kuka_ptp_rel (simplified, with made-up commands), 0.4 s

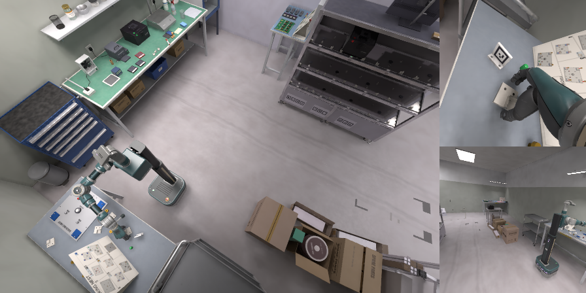R joints 82 11 -104 88 70 -38 21, 509 182 878, 0 0 -100, 42 91 0, 76, tips 15 1 124, 24 93 125, 6 92 126, -10 41 66, -21 39 59. Torso joints 719. Base. Camera 88 843 2585, -36 -21 -91, -51 86 1

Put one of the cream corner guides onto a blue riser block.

PTP_REL {A1 -1.10, A2 -0.19, A3 -0.33, A4 -0.80, A5 -0.84, A6 0.68, A7 -0.16}
GRIP(76.6)
